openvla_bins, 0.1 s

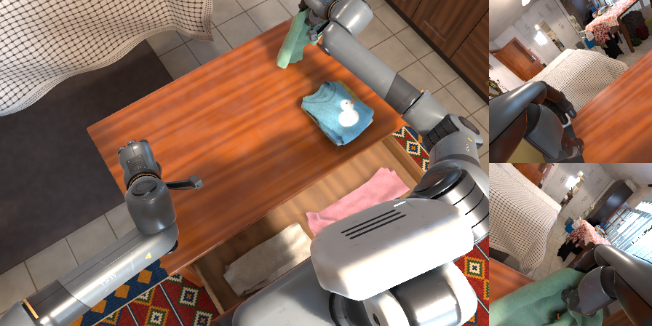R 174 -400 1110, -9 12 99, -38 -92 8, 0, tips 19 41 121, 24 57 125, 6 56 125, -13 50 121. L -211 4 889, -9 17 98, 46 88 -11, 33, tips 17 -22 123, 26 -71 124, 6 -72 124, -15 -72 121. Base. Camera 1834, -1 -36 -93

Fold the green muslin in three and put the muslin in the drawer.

124 131 122 129 128 127 0 128 128 128 128 128 128 128 128 128 128 128 128 128 128 128 128 128 128 87 128 128 128 128 128 128 128 128 128 128 128 128 128 128 128
